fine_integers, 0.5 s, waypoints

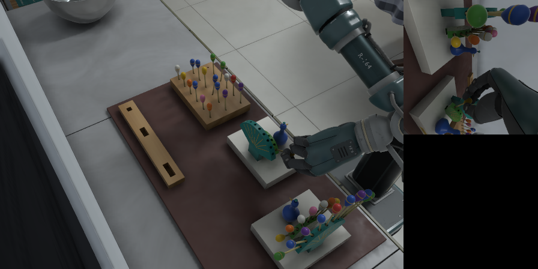R 524 35 978, 8 -76 -64, 98 17 -7, 2, tips 14 38 123, 24 55 125, 6 56 125, -10 42 56, -22 42 51. Base. Camera 905 301 1585, -32 -52 -79, -85 53 0
52436,3504,97776,15169,18624,-7899,210,1437,3817,12345,2430,5452,12485,595,5603,12484,-990,4249,5608,-2195,4172,5079,0,0,0

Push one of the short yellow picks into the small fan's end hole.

52359,3516,97107,14660,18098,-8556,0,1632,5121,11941,2193,4598,12144,578,4913,12186,-999,4267,5594,-2123,4096,5144,44,-86,-10
